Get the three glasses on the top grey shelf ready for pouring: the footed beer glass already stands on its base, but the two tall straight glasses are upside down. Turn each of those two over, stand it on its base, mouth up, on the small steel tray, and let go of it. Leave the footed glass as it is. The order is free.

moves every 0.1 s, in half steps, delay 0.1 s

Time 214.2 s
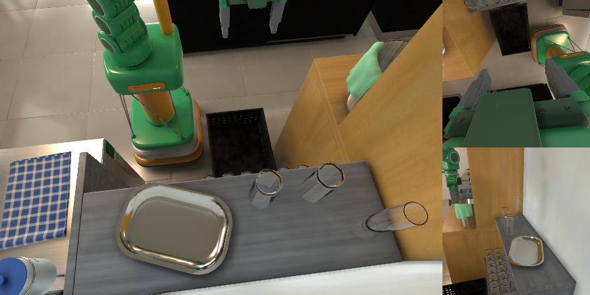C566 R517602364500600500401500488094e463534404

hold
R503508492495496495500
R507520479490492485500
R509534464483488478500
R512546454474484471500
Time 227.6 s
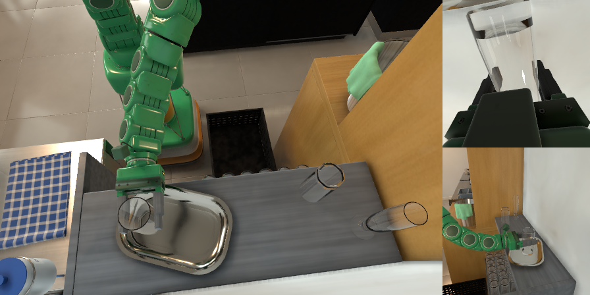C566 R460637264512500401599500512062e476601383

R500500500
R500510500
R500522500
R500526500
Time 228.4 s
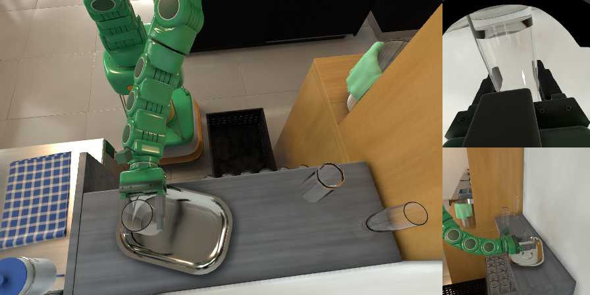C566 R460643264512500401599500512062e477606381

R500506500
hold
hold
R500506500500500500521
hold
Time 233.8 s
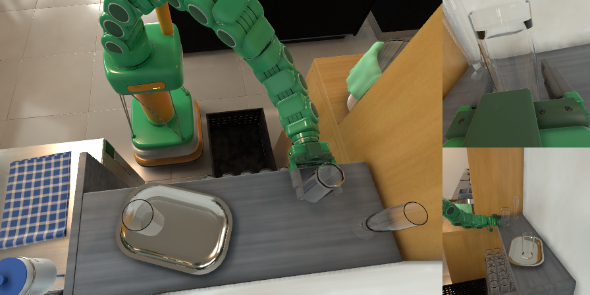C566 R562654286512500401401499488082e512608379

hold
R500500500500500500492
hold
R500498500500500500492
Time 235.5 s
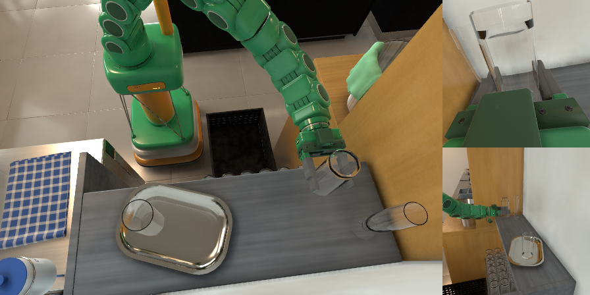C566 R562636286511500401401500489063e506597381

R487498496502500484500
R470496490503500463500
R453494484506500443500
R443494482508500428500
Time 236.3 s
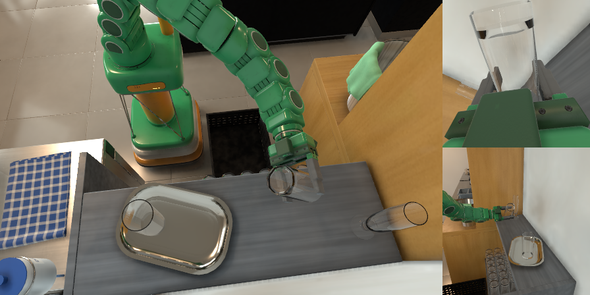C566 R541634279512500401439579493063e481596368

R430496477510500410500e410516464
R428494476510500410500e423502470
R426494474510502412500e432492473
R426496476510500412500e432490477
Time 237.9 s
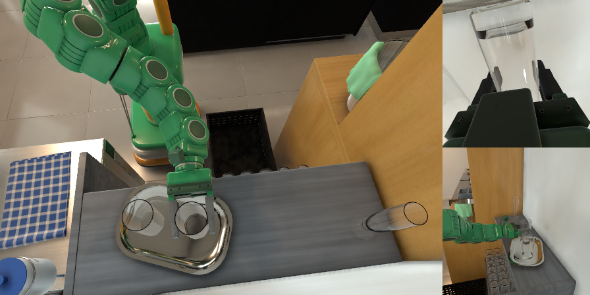C566 R487638261512499401599500512063e429599352

hold
hold
R500508500
R500518500
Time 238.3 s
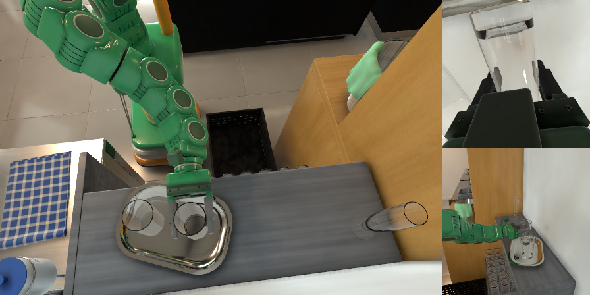C566 R487639261512500401599500512063e429599352

R500518500
R500514500
R500512500
R500508500
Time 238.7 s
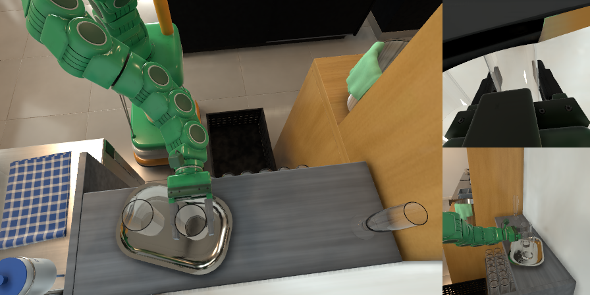C566 R487643261512500401599500512063e430602350

R500504500
R500504500502500500500
hold
hold
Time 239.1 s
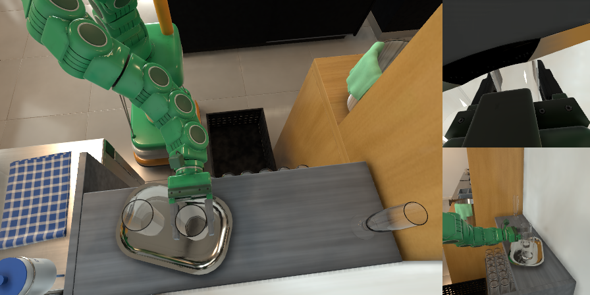C566 R487643261512500401599500512063e430602350

R500504502500500500519
hold
hold
hold
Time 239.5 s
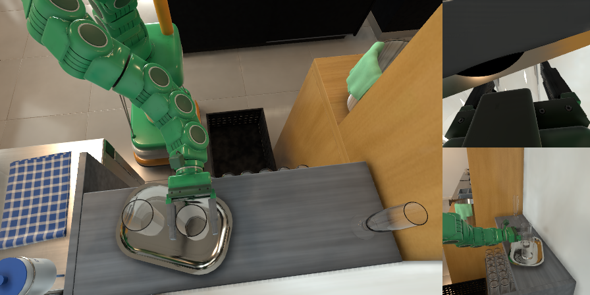C566 R487643261512500401599500512082e430602350

R499498508502500500500
R498494527
R494490547506500501500
R492484562510500501500
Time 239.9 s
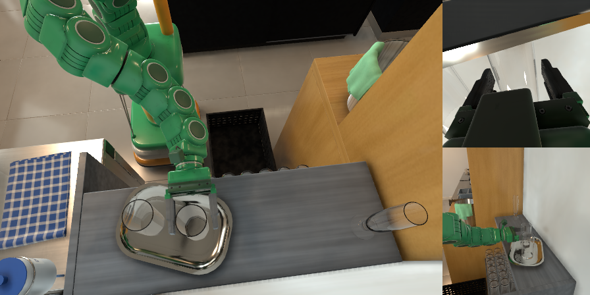C566 R487642267512502401599500512082e427600353

R490478572514502500500e474460544
R491472580518502501500e473446554
R492464576523500503512
R494466572525498503500e472438556
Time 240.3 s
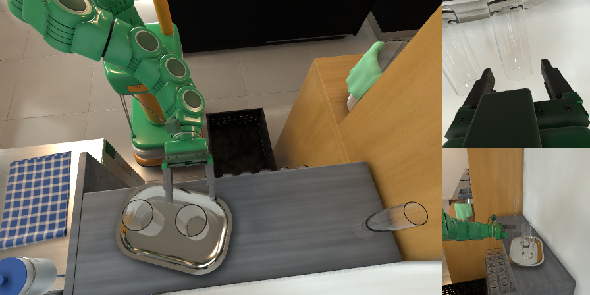C566 R485637284512515402599500512083e421590364

R494470561521500503500e487432554
R494476545516500502500e498442543
R498486527510500501500e498466527
R498496512
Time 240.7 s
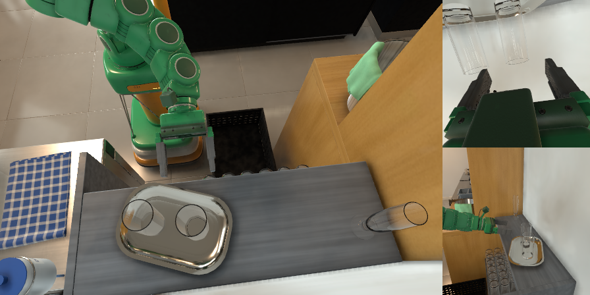C566 R484632294512527404599500512094e419579373

hold
R500498500
hold
hold
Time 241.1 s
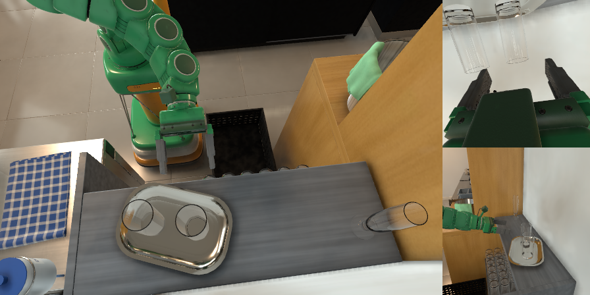C566 R483632294511527404599500512094e419579373

R500500500
hold
hold
hold
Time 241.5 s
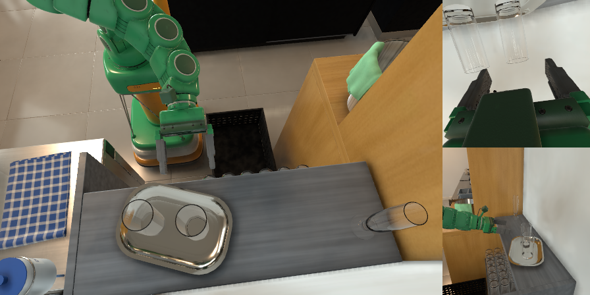C566 R483632294511527404599500512094e419579373

hold
hold
hold
hold
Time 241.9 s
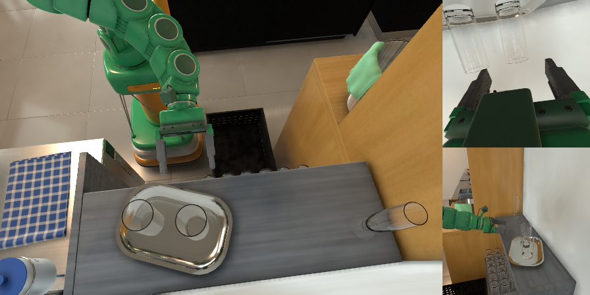C566 R483632294511527404599500512094e419579373

done
